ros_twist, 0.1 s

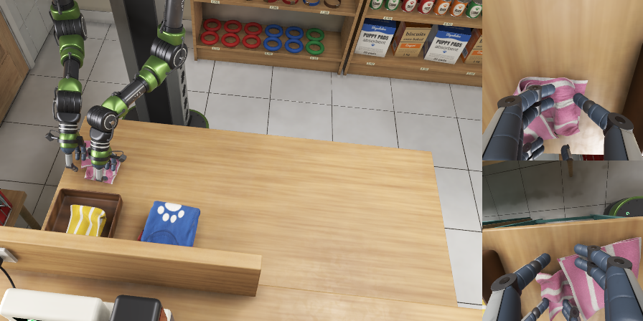R 533 -88 21, 13 1 -99, -99 -7 -13, 35, tips 0 -27 146, 12 26 147, -12 25 146. L 551 29 18, -3 -3 -100, 100 -5 -3, 27, tips 0 25 145, 12 -20 146, -12 -20 146. Base. Camera 1303 589 1356, -55 -6 -83, -17 99 4

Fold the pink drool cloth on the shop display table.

right_twist: {linear: {x: -0.025, y: -0.005, z: 0.000}, angular: {x: 0.00, y: 0.00, z: 0.00}}
right_gripper: {position: 0.036}
right_thumb: {thumb_x: 0.000, thumb_y: 0.000, thumb_z: 0.000}
right_index: {index_x: 0.000, index_y: 0.000, index_z: 0.000}
right_middle: {middle_x: 0.000, middle_y: 0.000, middle_z: 0.000}
left_twist: {linear: {x: -0.002, y: -0.001, z: -0.003}, angular: {x: 0.00, y: 0.00, z: 0.00}}
left_gripper: {position: 0.000}
left_thumb: {thumb_x: 0.000, thumb_y: -0.029, thumb_z: -0.015}
left_index: {index_x: 0.000, index_y: 0.020, index_z: -0.009}
left_middle: {middle_x: 0.000, middle_y: 0.022, middle_z: -0.009}
cmd_vel: {linear: {x: 0.000, y: 0.000}, angular: {z: 0.00}}
